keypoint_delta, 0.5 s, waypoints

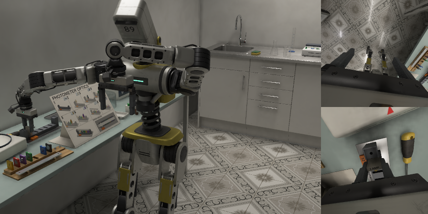R -723 772 1912, 0 100 0, -88 0 48, 35. L -151 424 1240, 0 100 0, -89 0 46, 110. Base. Camera 1639, 0 32 95, 100 0 0

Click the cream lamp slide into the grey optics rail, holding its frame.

R500510500470500517530500484 L500500500 B500500500
